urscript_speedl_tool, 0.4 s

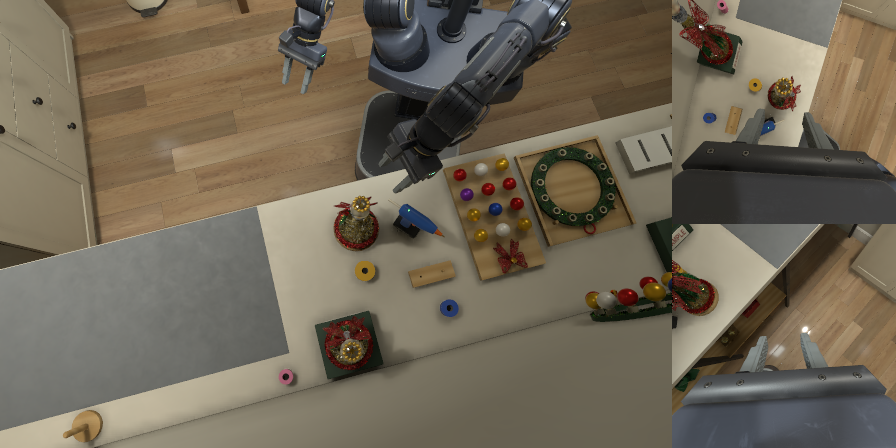R -112 971 613, -27 84 -46, -87 0 50, 47. L 116 819 300, -34 93 -16, -44 0 90, 55. Base. Camera 2039, 0 97 23, 100 0 0

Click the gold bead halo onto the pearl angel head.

speedl(in_tool([0.000, 0.000, 0.000, 0.00, 0.00, 0.00]), a=5) # right
rq_move(146) # right
speedl(in_tool([-0.005, -0.001, -0.015, 0.00, 0.00, 0.00]), a=5) # left
rq_move(128) # left
set_base([0.000, 0.000, 0.000])
